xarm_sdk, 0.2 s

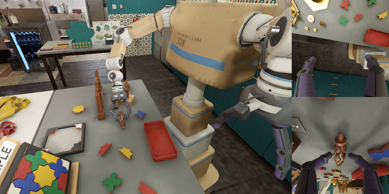R 420 -118 21, 12 52 -85, -98 22 0, 41, tips 0 -29 146, 0 28 147. L 307 432 321, 0 0 -100, 0 -100 0, 126, tips 0 75 146, 0 -74 147. Base. Camera 608 523 599, -39 -73 -56, -88 47 0
right.set_servo_cartesian([419.6, -118.4, 21.3, -180.0, 32.1, -102.6])
right.set_gripper_position(278)
right.move_thumb(0.0, -29.3, 146.0)
right.move_index(0.0, 28.4, 146.9)
left.set_servo_cartesian([307.0, 431.8, 321.5, 179.9, 0.1, 0.0])
left.set_gripper_position(850)
left.move_thumb(0.0, 74.6, 146.0)
left.move_index(0.0, -74.1, 146.5)
base.move(0.0, 0.0, 0.0)

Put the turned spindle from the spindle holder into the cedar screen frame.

right.set_servo_cartesian([419.1, -119.2, 39.0, -180.0, 32.1, -102.6])
right.move_index(0.0, 29.0, 146.9)
left.set_servo_cartesian([307.0, 431.9, 321.4, 180.0, 0.1, 0.0])
